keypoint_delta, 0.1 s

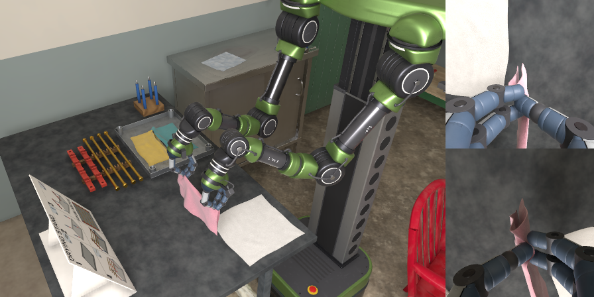R -148 929 1073, -1 100 0, 91 1 40, 0, tips 0 5 141, 12 16 145, -12 16 145. L -27 930 915, -1 100 0, -83 0 -56, 0, tips 0 3 141, 12 -4 142, -12 1 146. Base. Camera 1918, 0 61 80, 100 0 0

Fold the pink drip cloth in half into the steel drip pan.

R505498518501500502501499502t500514490i500485494m500487495 L504498519503499500503499500t500486492i500505498m500518490
